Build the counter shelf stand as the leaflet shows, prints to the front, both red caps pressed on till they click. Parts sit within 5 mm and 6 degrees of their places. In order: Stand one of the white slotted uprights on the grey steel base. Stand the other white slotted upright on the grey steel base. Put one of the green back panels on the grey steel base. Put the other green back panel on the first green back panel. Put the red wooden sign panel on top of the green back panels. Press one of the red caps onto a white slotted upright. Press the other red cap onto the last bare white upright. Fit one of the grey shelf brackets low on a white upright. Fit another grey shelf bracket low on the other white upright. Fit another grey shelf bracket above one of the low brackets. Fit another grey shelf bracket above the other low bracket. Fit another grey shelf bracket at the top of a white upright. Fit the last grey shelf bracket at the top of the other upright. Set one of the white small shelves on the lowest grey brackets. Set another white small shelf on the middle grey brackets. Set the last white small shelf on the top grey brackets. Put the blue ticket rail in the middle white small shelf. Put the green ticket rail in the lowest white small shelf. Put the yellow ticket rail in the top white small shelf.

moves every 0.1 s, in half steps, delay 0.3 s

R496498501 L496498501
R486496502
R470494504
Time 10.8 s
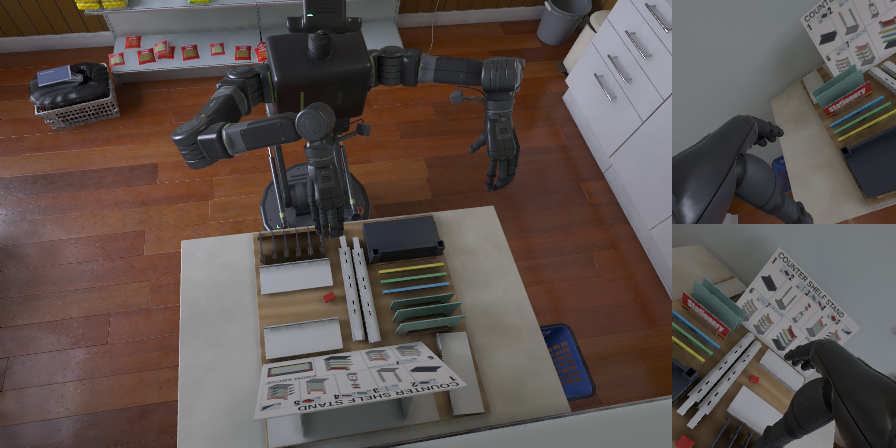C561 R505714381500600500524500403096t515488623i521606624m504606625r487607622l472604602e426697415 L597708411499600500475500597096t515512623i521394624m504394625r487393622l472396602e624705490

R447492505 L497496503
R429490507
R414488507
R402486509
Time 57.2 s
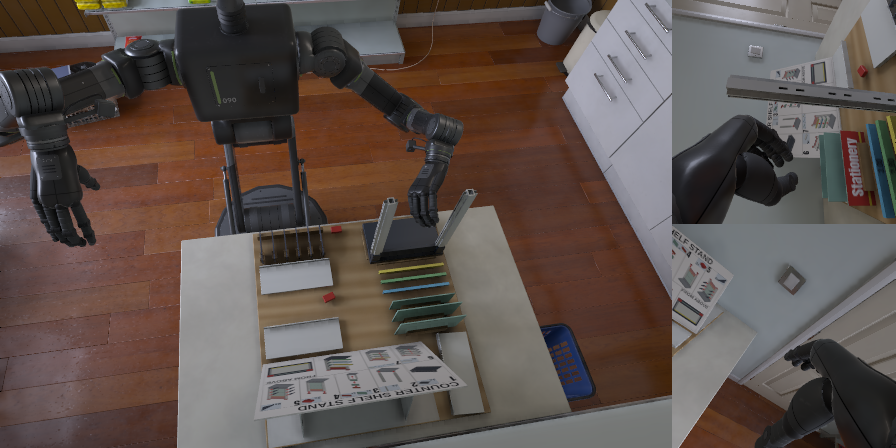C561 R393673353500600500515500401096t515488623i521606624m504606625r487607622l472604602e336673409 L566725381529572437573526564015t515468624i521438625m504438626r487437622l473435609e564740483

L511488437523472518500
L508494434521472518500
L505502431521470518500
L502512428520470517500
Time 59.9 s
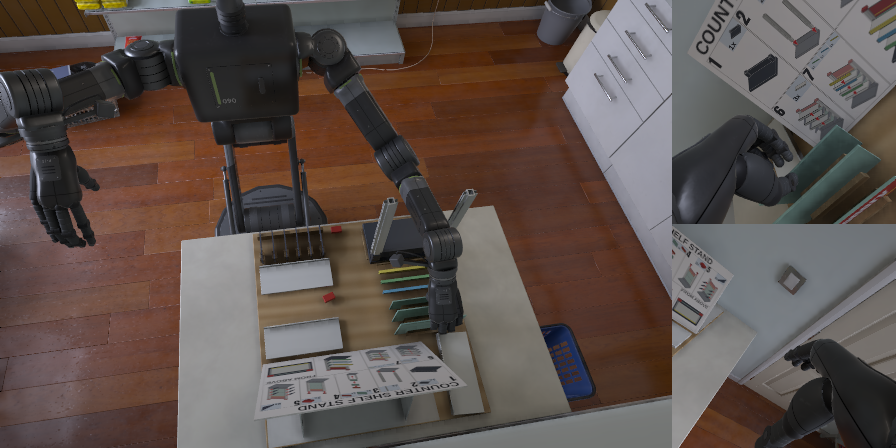C561 R393673353500600500515500401096t515488623i521606624m504606625r487607622l472604602e336673409 L571756331517599500498500600015t515468624i521438625m504438626r487437622l473435609e548724429

Le523480507
Le531472511
Le529470511
Le527466510
Le524466509
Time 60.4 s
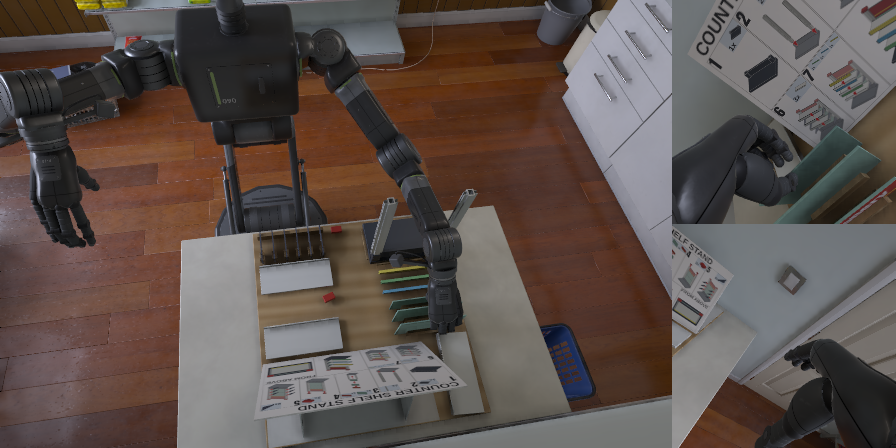C561 R393673353500600500515500401096t515488623i521606624m504606625r487607622l472604602e336674409 L571755331517598500498500600015t515468624i521438625m504438626r487437622l473435609e552721431

Le523464507
Le521464506
Le518462503
Le514464504
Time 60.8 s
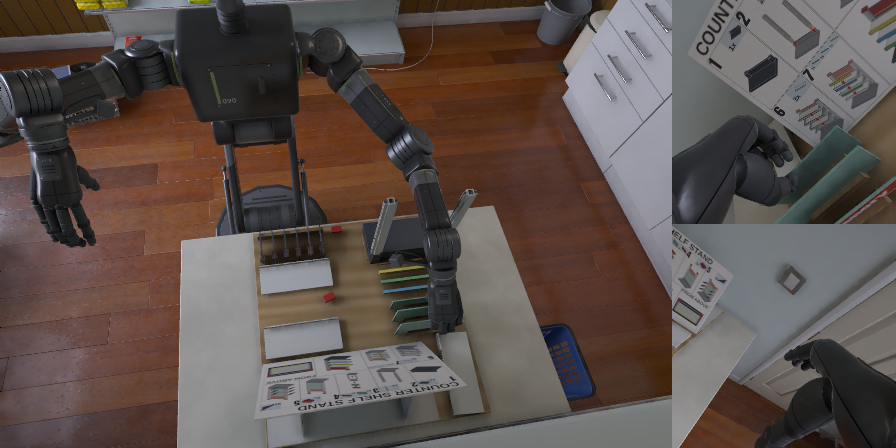C561 R393673353500600500515500401096t515488623i521606624m504606625r487607622l472604602e336673409 L571755331517598500498500600015t515468624i521438625m504438626r487437622l473435609e557714433

Le511466503
Le510462499
Le508462499
Le506462498
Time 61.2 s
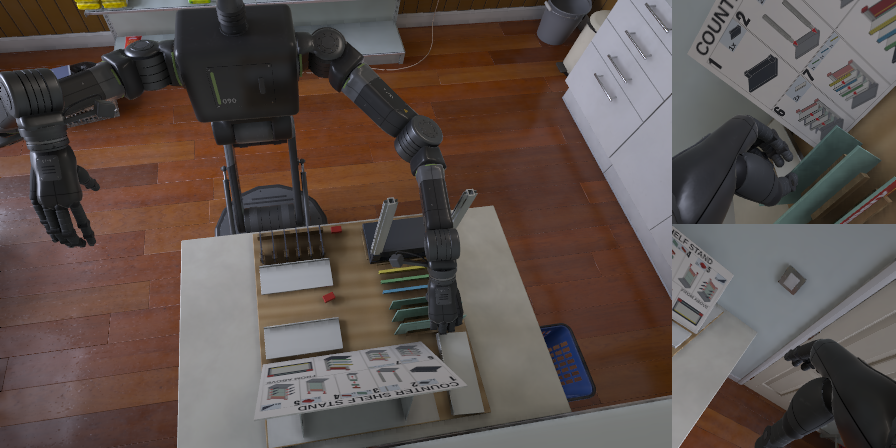C561 R393673353500600500515500401096t515488623i521606624m504606625r487607622l472604602e336673409 L571755331517598500498500600015t515468624i521438625m504438626r487437622l473435609e561707433

Le503464497
Le503462495
Le500462494
Le498464494
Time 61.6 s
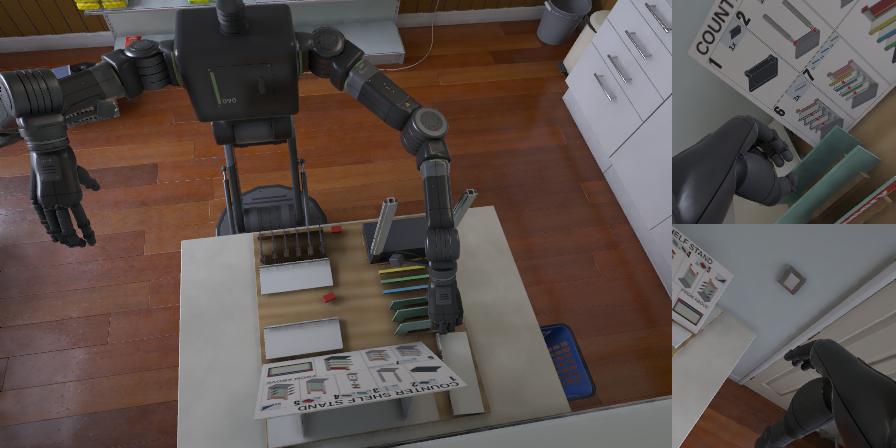C561 R393673353500600500515500401096t515488623i521606624m504606625r487607622l472604602e336673409 L571755331517599500498500600015t515468624i521438625m504438626r487437622l473435609e562699433

Le496464493
Le494470489
hold
L499498503
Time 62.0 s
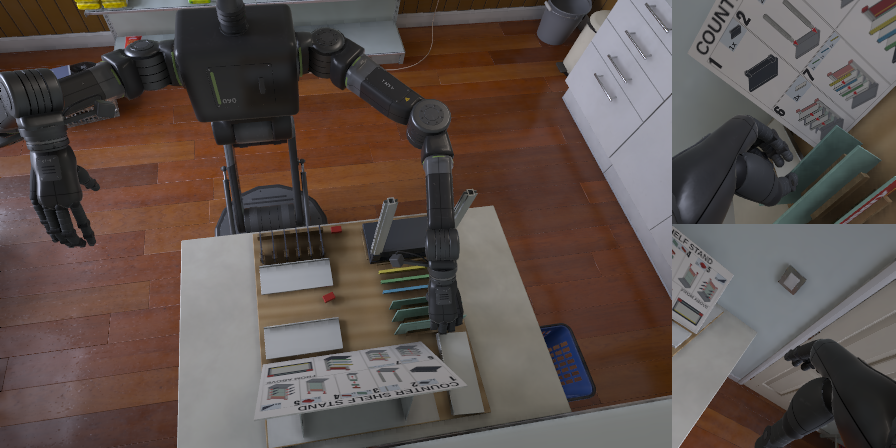C561 R393673353500600500515500401096t515488623i521606624m504606625r487607622l472604602e336673409 L571755331517599500498500600015t515468624i521438625m504438626r487437622l473435609e562693432

hold
hold
L501506502500498500500
L501516502
L501528502
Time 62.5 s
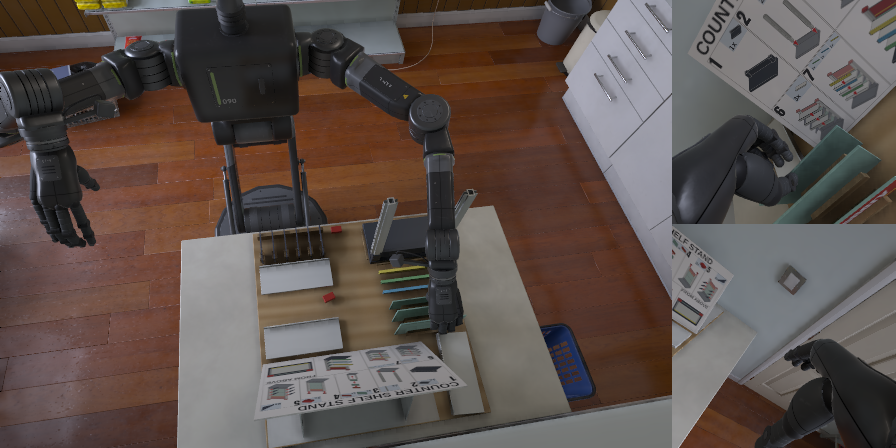C561 R393673353500600500515500401096t515488623i521606624m504606625r487607622l472604602e336673409 L571755331517599500498500600015t515468624i521438625m504438626r487437622l473435609e562689431

L501534502499498498500
L501530502
L499520503
L499510503
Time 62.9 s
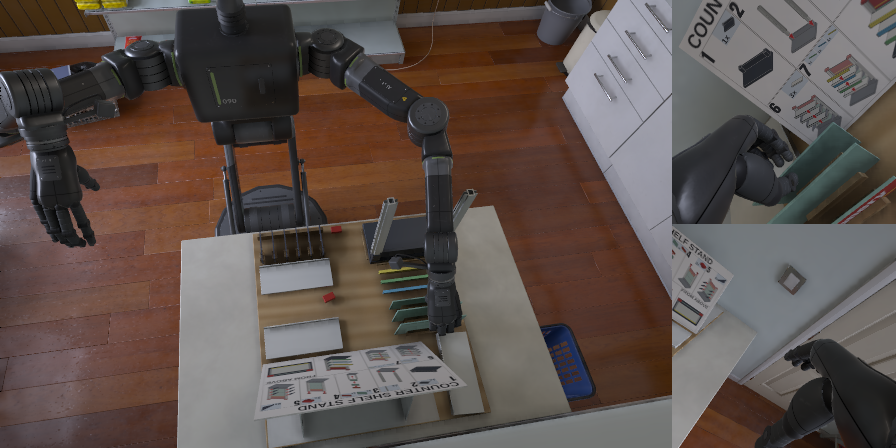C561 R393673353500600500515500401096t515488623i521606624m504606625r487607622l472604602e336673409 L571760331517599500497500600015t515468624i521438625m504438626r487437622l473435609e561691431

L499504503
hold
Lt500501501
Lt500497501i500505500m500506500r500505500l500506500
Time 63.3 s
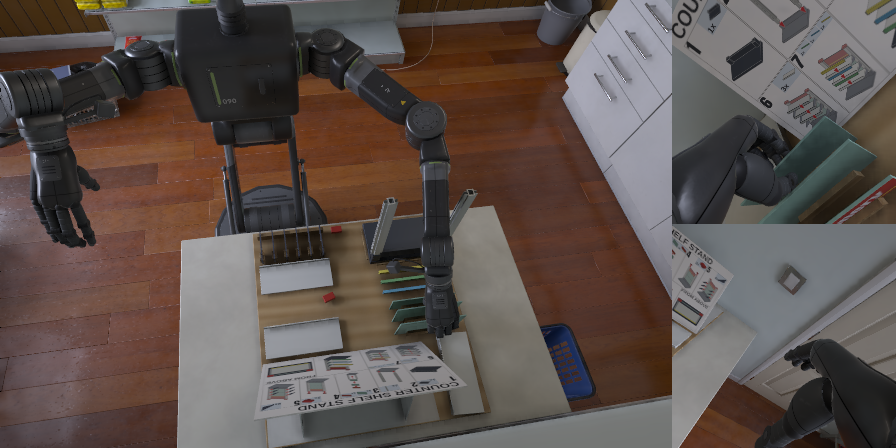C561 R393673353500600500515500401096t515488623i521606624m504606625r487607622l472604602e336674409 L571764331518598500496500600015t515467624i521438625m504438626r487437622l473435609e561693430

Lt500496500
Lt500494500i500505500m500506500r500505500l500506500
Lt500494500i500505500m500506500r500505500l500506500
Li500505500m500506500r500505500l500506500
Lt500495500i500506500r500505500
Lt500495498i500503499m500501499r500506500l500505500
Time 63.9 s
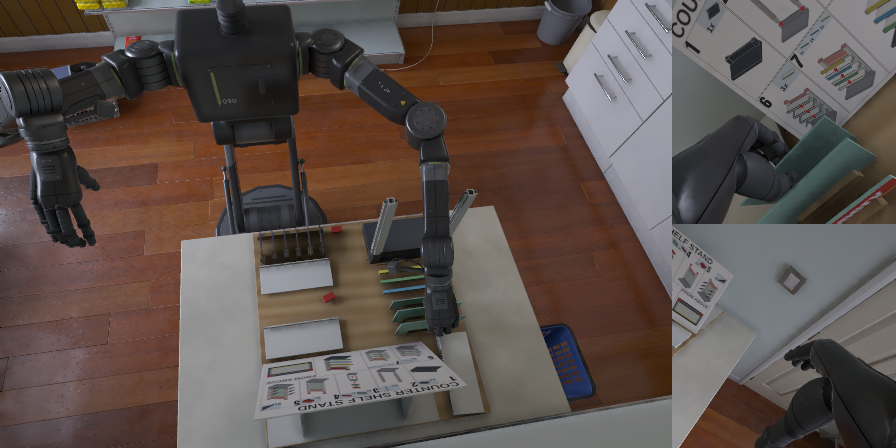C561 R393673353500600500515500401096t515488623i521606624m504606625r487607622l472604602e336674409 L571764331518598500496500600006t515464624i521443625m504444626r487442622l472441610e560694430

Lt501487495i500506497m500502498r500505500
Lt502480491i499510494m500505496
Lt502479491r501504498
Lt502478491i499512494m500506497l501501499
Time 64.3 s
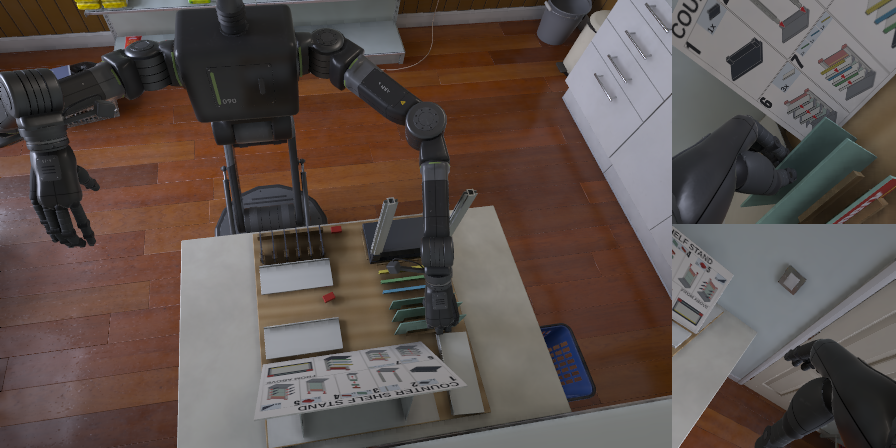C561 R393673353500600500515500401096t515488623i521606624m504606625r487607622l472604602e336674409 L571764331518598500496500600000t515461625i521446627m504447626r487449622l472449610e560693430

Lt502479492
L499490503m501507498
L499484503m501506498e500488500
L499470503e503482501
